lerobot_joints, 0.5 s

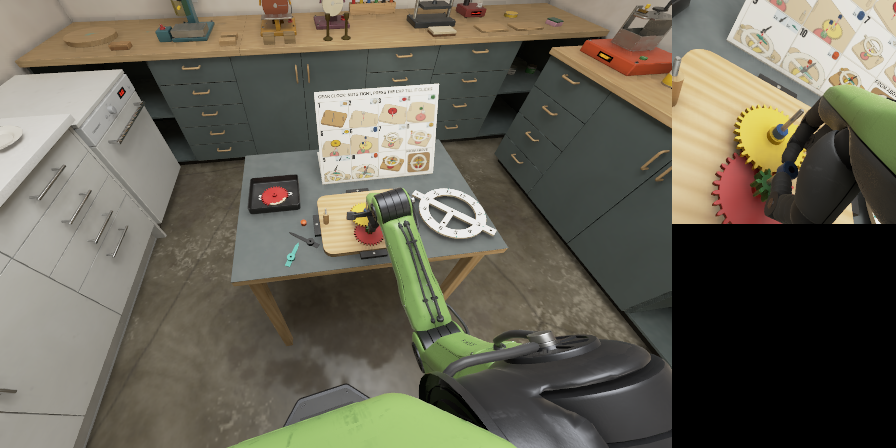R joints 14 12 107 -84 18, 545 -245 74, 3 -1 -100, 95 -30 3, 4, tips 18 32 107, 18 58 109, 6 45 63, -11 43 56. Torso joints 771. Base. Camera 122 -21 669, 59 -17 -79, -27 -96 0
{"j1.pos": 13.6, "j2.pos": 11.6, "j3.pos": 107.2, "j4.pos": -83.8, "j5.pos": 18.3, "grip.pos": 4, "thumb_x.pos": 18.3, "thumb_y.pos": 32.5, "thumb_z.pos": 106.8, "index_x.pos": 18.1, "index_y.pos": 58.5, "index_z.pos": 108.7, "middle_x.pos": 6.5, "middle_y.pos": 44.8, "middle_z.pos": 63.0, "ring_x.pos": -10.7, "ring_y.pos": 42.6, "ring_z.pos": 55.7, "t1.pos": 771.3, "forward.pos": 0.0, "left.pos": 0.0, "turn_left.pos": 0.0}

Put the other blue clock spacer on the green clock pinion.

{"j1.pos": 13.1, "j2.pos": 11.5, "j3.pos": 106.4, "j4.pos": -82.1, "j5.pos": 17.9, "grip.pos": 0, "thumb_x.pos": 18.7, "thumb_y.pos": 41.5, "thumb_z.pos": 102.2, "index_x.pos": 20.2, "index_y.pos": 47.8, "index_z.pos": 103.1, "middle_x.pos": 6.5, "middle_y.pos": 44.8, "middle_z.pos": 63.0, "ring_x.pos": -10.8, "ring_y.pos": 42.7, "ring_z.pos": 55.7, "t1.pos": 771.3, "forward.pos": 0.0, "left.pos": 0.0, "turn_left.pos": 0.0}
